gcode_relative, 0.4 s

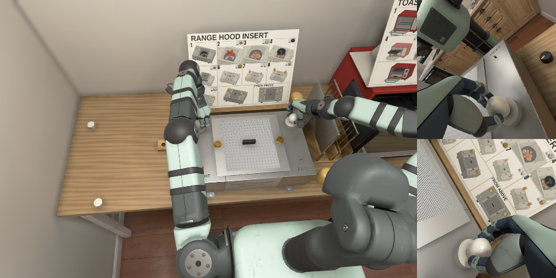R 549 -184 168, 0 0 -100, 96 26 0, 27, tips 13 18 104, 21 57 105, 6 59 106, -8 35 48. L 550 181 174, 1 0 -100, 91 41 1, 25, tips 15 -22 103, 20 -62 106, 4 -58 105, -9 -36 47. Base. Camera 28 199 975, 48 -5 -87, -7 -100 1

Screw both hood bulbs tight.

T1 G91 G1 X-0.8 Y-2.4 Z0.7 A0.4 B0.0 C-45.2 S8.8
T1 M100 (thumb) 1.3 1.0 0.7
T1 M100 (ring) 0.0 0.9 0.2
T2 G91 G1 X0.2 Y-0.7 Z0.3 A0.1 B0.4 C-27.5 S9.1
M100 (base) -0.1 -0.2 -0.1
